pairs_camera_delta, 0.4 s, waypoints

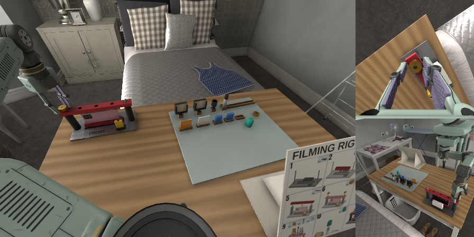R -462 -48 585, 1 70 71, 37 -67 65, 37. Base. Head -12 46. Camera 531, 0 -70 -72

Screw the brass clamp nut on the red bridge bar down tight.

position x=+1 y=+0 z=+1 rotation rx=+0.0 ry=-35.9 rz=-36.7 | base forward=+0 left=+0 turn_left=+0.0
